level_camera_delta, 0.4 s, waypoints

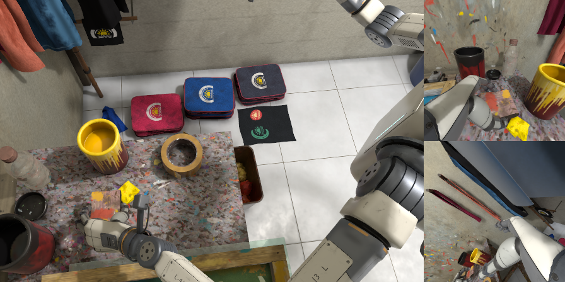R 77 610 667, -58 9 -81, -80 12 58, 96, tips 15 -12 123, 21 106 124, 4 106 125, -13 107 122, -28 104 102. L -206 828 181, -19 77 61, 98 9 19, 62, tips 17 -7 125, 23 -84 126, 7 -84 126, -10 -43 56, -22 -42 51. Camera 1658, 5 91 40, 100 -5 0

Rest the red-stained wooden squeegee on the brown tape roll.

R500500500 L531489522500496500485t501487500i499506500m500507499r500499500l501501500
